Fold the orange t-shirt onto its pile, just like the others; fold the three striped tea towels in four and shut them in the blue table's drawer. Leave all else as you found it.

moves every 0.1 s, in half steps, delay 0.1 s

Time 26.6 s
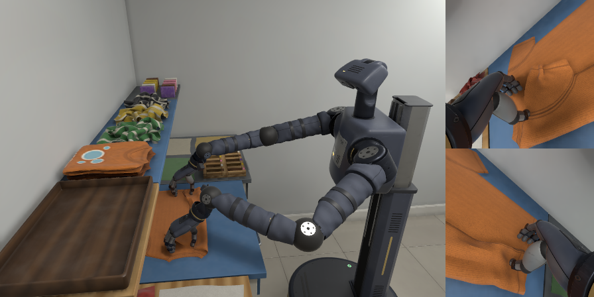C524 R452690544500600500400500492053t515513624i521581625m504581625r488581622l473584609e548638582 L461690461499600500600501508049t515485624i521421625m504420625r487420621l472418609e557652426

R529506506t501493500i500503500m500503500r500504500l500503500 L527506502t500507501i500497501m500497500r500497500l500497500
R533506503t501492500i500503500m500504500r500504500l500501501 L529506502i500497500
R535508503t500493500i500504500l500504500 L531506501t501507500i500497500m500497500r500497500l501497500
R537508504t500492499i500504500m500504500r500504500l500502500 L533506503
R539506506t500492499i500505500m500505500r500504500l500505498 L535506503t501507499i500497500m500497500r500497500
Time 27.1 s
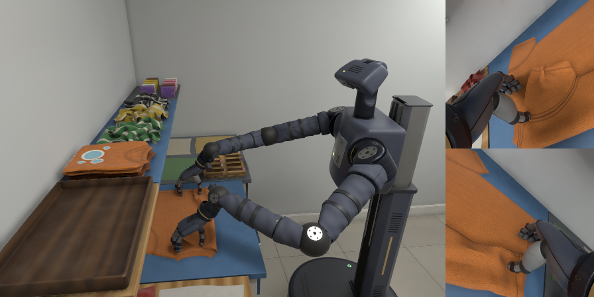C524 R460690545500600500400500492065t516506625i521586625m504586625r488587622l473588609e550643594 L468690462499600500600501508059t515490625i521416625m504417625r487416621l472413609e561653421

R541508504t500492499i500504500r500504500 L537506502l500499500
R543508503t500492500i500504500m500505500r500504500l500505498 L537506502t500506500i500497500m500496500r500497500l500497500
R543506505t500493500i500503500m500505500r500504500 L537504504t500505500
R543506505t500493499i500504500m500507500r500504500l499506498 L539504504t500505500i500497500m500496500r500496500l500498499
R543508505t500494499i500504500m500507500r500504500l499505498 L537506504
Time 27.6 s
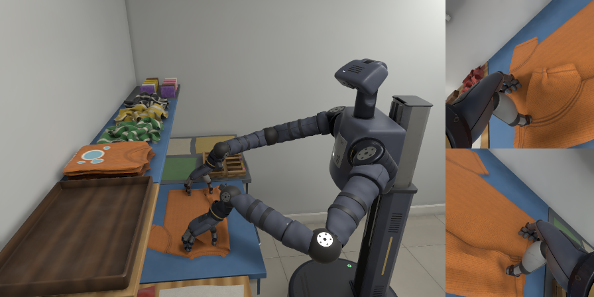C524 R469690546500600500400500492079t515497624i521592625m504591625r487593622l473592608e554647604 L477690462499600500600501508069t515497624i521413625m504413625r487412621l472410609e567654416

R543508503t500493499i500505500m500509500r500505500l499506498 L537506502t500504500i500496500m500497500r500497500l499496498
R543506503 L537504502
R541506506t500494499i500504500m500508500r500504500l500504498 L537506502t501504500i500497500m500497500r500497500l499494498
R539508504i500503500r500503500 L533506503i500498500l499494498
R537506504m500504499 L531506503
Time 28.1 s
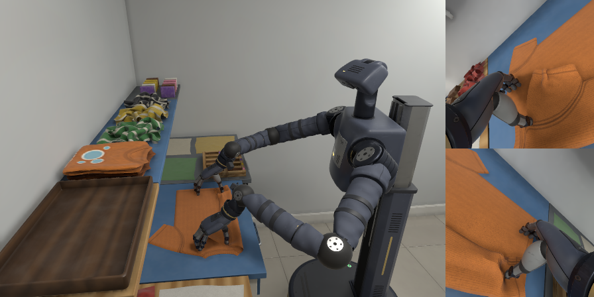C524 R482690547499600500400499492096t515490624i521600625m504603625r487600622l472598606e558650612 L488690463499600500600501508078t515501624i521408625m504409625r487408621l473410609e572654411

R533506503m500501499 L531504503
R529508504t501499500 L527504502t500501500
R527506504t501500500m500499500 L522506501t499500500
R525506502t501501500 L520504501
R514506502t500506502i500495501m500496501r500494500l500495502 Lt500499500
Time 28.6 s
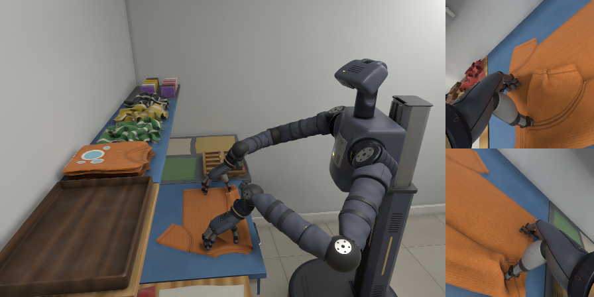C524 R490690548500600500400500492096t515489623i521602625m504605624r487602622l472601604e561652616 L495690464499600500600501508080t516502624i521407625m504407625r487406621l472405607e576653408

Rt500514503i500490501m500493501r500493500 L504506501t500499500
Rt500515503i500490501m500493501l500496502
Rt500511502i500495500r500497500l500498501 Lt500499500
Rt500505501r500497500l500498501
Rt501501500i500501500l500498501 Lt500499500
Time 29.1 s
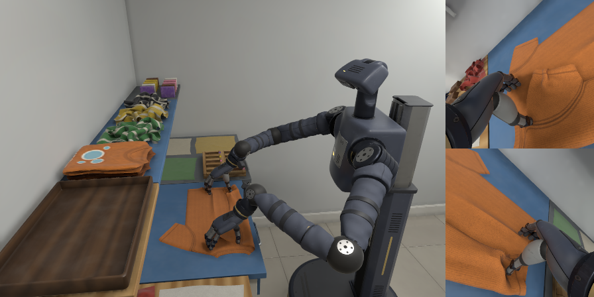C524 R492690548500600500400500492083t515497625i521593626m504598625r487595622l472596606e561653617 L497690464499600500600501508079t515501624i521407625m504407625r487406621l472405607e577653407

Rt501500500r500498500l500498501
R500506500t501500500i500501500m500499500 L498502500m500499500
R500490500t501500500i500502500m500501500r500501500l500501500 L498486500
R498474500t501501499i500499499m500496500r500496500l500497501 L498470500t500495500i500504500m500504500r501505500l500504501
R494464501t500508499i500491499m500488500r500488500l500488501 L494462503t500487500i500512500m500512500r501512500l501511502
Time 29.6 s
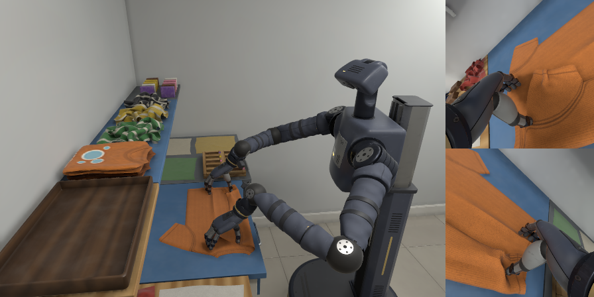C524 R492689548500600500400500492083t514497625i521593626m504597626r487592622l472593608e561652617 L497689464500600500600500508079t515500624i521407625m504407625r487406621l472405607e576653407

R492466499t500509499l500487501 L488464504t500488500i500512500m500512500r500512500l500510502
R484476500t500510500i500489500m500488500r500488500l500490500 L473472508t500488500i500512500m500512500r500512500l500514501
R474486504t500511500i500488500m500488500r500488500l500490500 L457480511t500489500i500512500m500512500r500512500l500512500
R467490507t500511500i500488500m500488500r500489500l500496500 L443486513t500490500i500512500m500512500r500512500l500510500
R461492508t500511500i500488500m500488500r500494500l500496500 L436488516t500491500i500506500m500505500r500505500l500504500
